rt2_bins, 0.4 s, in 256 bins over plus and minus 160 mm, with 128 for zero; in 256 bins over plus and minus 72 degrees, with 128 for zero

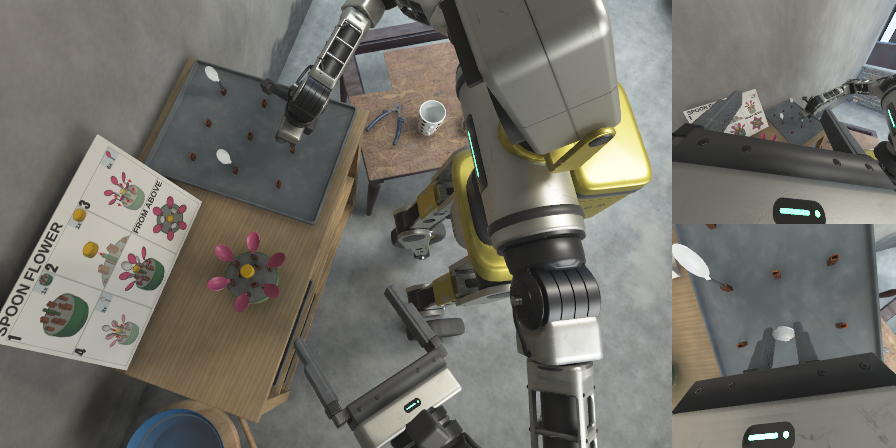R 410 -269 97, 34 -16 -93, -43 -90 0, 27. L 332 233 578, 43 -89 -16, -90 -40 -19, 110. Base. Camera 356 283 1113, -4 -29 -96, -99 12 0

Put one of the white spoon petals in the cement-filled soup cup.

0 133 146 162 128 128 138 255 128 128 128 128 128 128 0 128 128 128
